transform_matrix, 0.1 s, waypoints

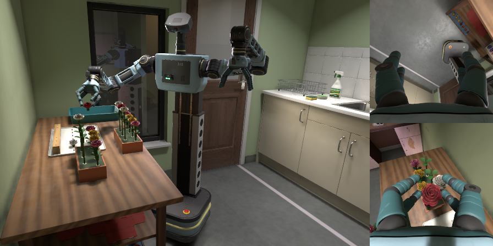R 631 -224 305, 73 39 -56, 48 -88 1, 41, tips 19 -29 131, 19 28 131, -19 28 131, -19 -28 131. L 406 450 418, 0 0 -100, 0 -100 0, 112, tips 19 66 131, 19 -66 131, -19 -66 131, -19 66 131. Base. Camera 1536 712 578, -87 -39 -29, -42 91 3
right matrix: 0.492 0.479 0.727 0.631 0.274 -0.878 0.393 -0.224 0.826 0.006 -0.563 0.305; gripper: 0.041; thumb: 0.019 -0.029 0.131; index: 0.019 0.028 0.131; middle: -0.019 0.028 0.131; ring: -0.019 -0.028 0.131
left matrix: 1.000 0.000 -0.002 0.406 0.000 -1.000 0.002 0.450 -0.002 -0.002 -1.000 0.418; gripper: 0.112; thumb: 0.019 0.066 0.131; index: 0.019 -0.066 0.131; middle: -0.019 -0.066 0.131; ring: -0.019 0.066 0.131
base: 0.000 0.000 0.000

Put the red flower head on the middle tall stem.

right matrix: 0.486 0.480 0.730 0.660 0.272 -0.877 0.395 -0.191 0.830 0.006 -0.557 0.305; gripper: 0.040; middle: -0.019 0.022 0.131; ring: -0.019 -0.022 0.130
left matrix: 1.000 0.000 -0.001 0.407 0.000 -1.000 0.001 0.450 -0.001 -0.001 -1.000 0.417
